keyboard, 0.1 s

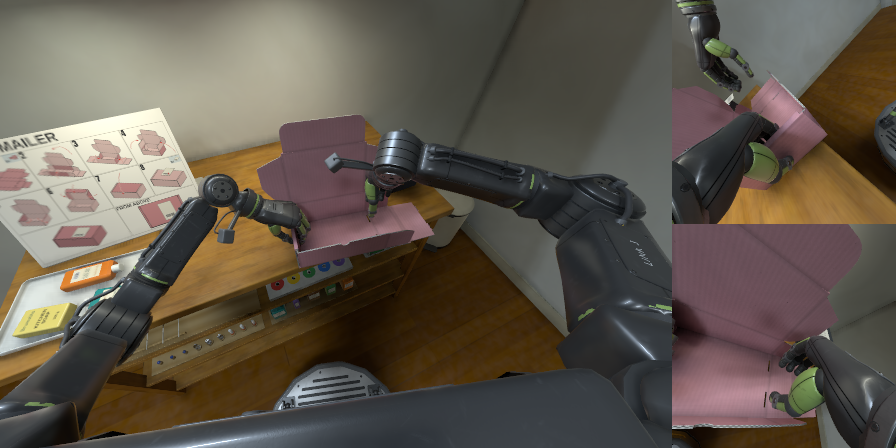R 87 431 401, 0 100 -9, 6 9 99, 40, tips 14 19 124, 21 74 126, 4 74 125, -12 75 122, -27 77 109. L -109 515 354, 13 99 2, -98 13 -12, 7, tips 15 -38 123, 21 -61 125, 4 -60 124, -12 -58 121, -28 -60 109. Base. Head -7 52. Camera 1359, 0 78 62, 100 0 0

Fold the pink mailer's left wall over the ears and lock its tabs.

L> x7 thumb 0 -2 -1 middle 0 2 0 little 0 2 0
